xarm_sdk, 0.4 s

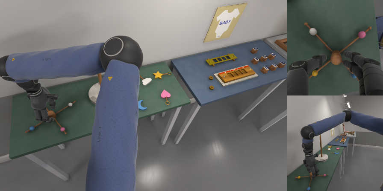R 611 265 45, 0 0 -100, -98 -20 0, 51, tips 0 -37 176, 15 36 178, -15 36 178. Base. Camera 247 -264 862, 59 7 -80, 21 -98 6
arm.set_servo_cartesian([611.2, 265.1, 44.9, -179.9, 0.3, -78.4])
arm.set_gripper_position(282)
arm.move_thumb(0.0, -36.9, 176.5)
arm.move_index(15.2, 36.1, 178.3)
arm.move_middle(-15.2, 36.1, 178.3)
base.move(0.0, 0.0, 0.0)

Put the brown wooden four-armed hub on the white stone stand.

arm.set_servo_cartesian([610.7, 264.8, 43.9, -179.8, 0.2, -78.4])
arm.set_gripper_position(219)
arm.move_thumb(0.0, -28.9, 176.5)
arm.move_index(15.2, 27.1, 178.3)
arm.move_middle(-15.2, 27.1, 178.3)
base.move(0.0, -0.1, 0.0)
